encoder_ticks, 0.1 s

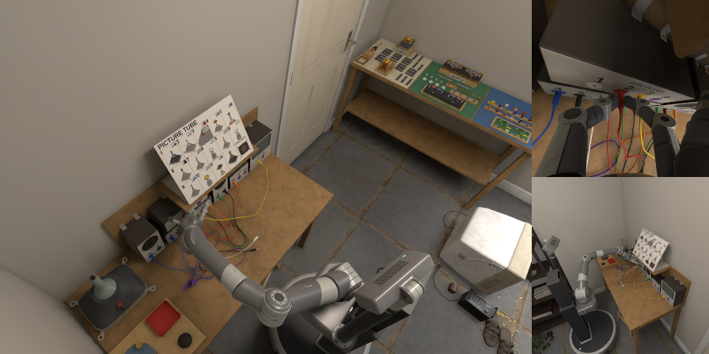R joints -72 63 -78 80 19 49 76, 781 226 138, 66 -37 -65, 1 -87 50, 5, tips 0 -14 174, 30 126 155, 0 14 178, -30 126 156. Torso joints 533. Camera 116 593 1460, 33 -49 -81, -77 -63 7
1229,2764,1158,2957,2264,2603,2915,5,0,-14,174,30,126,155,0,14,178,-30,126,156,533

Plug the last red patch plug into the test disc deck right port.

1227,2764,1157,2961,2266,2595,2917,6,0,-16,174,30,126,156,0,15,178,-30,126,155,533
